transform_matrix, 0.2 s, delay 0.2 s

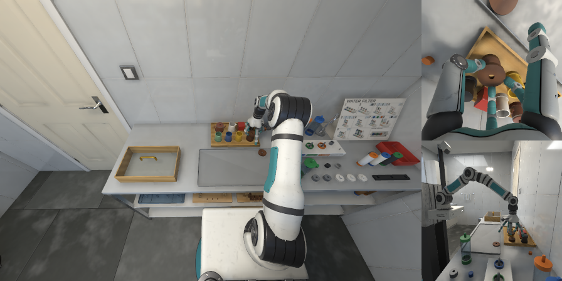R 695 -117 88, -1 0 -100, 27 96 0, 50, tips 0 -33 146, 94 -30 144, 20 27 146, -19 27 146, -90 -29 144. Base. Camera 21 185 820, 64 -1 -77, -1 -100 0
matrix: -0.964 0.266 -0.009 0.695 0.266 0.964 0.000 -0.117 0.008 -0.003 -1.000 0.088; gripper: 0.050; thumb: 0.000 -0.033 0.146; index: 0.094 -0.030 0.144; middle: 0.020 0.027 0.146; ring: -0.019 0.027 0.146; little: -0.090 -0.029 0.144
base: 0.000 0.000 0.000

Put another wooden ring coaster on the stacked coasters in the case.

matrix: -0.966 0.258 -0.001 0.700 0.258 0.966 -0.001 -0.116 0.001 -0.001 -1.000 0.088; gripper: 0.035; thumb: 0.000 -0.026 0.144; middle: 0.016 0.022 0.144; ring: -0.016 0.022 0.144; little: -0.089 -0.029 0.145
